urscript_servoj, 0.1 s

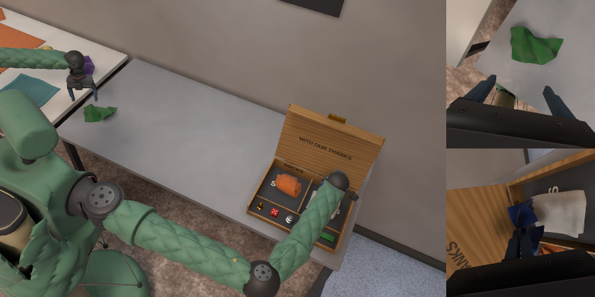R joints 95 95 -100 85 -84 48 -100, 669 -920 943, 59 -3 -81, -81 4 -59, 4. L joints 107 65 -110 123 -79 83 -98, 608 313 963, -13 -6 -99, 45 -89 0, 98. Torso joints 624. Base. Camera -353 -814 2258, 58 23 -78, 42 -91 4
servoj([1.6514, 1.6618, -1.7505, 1.4775, -1.4637, 0.8412, -1.7493]) # right
rq_move(245) # right
servoj([1.8657, 1.1388, -1.9216, 2.1427, -1.3714, 1.4504, -1.7094]) # left
rq_move(27) # left
set_torso([0.624])
set_base([0.000, 0.000, 0.0000])

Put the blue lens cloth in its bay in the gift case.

servoj([1.6417, 1.6529, -1.7576, 1.4699, -1.4589, 0.8250, -1.7503]) # right
rq_move(240) # right
set_base([0.000, 0.000, -0.0001])
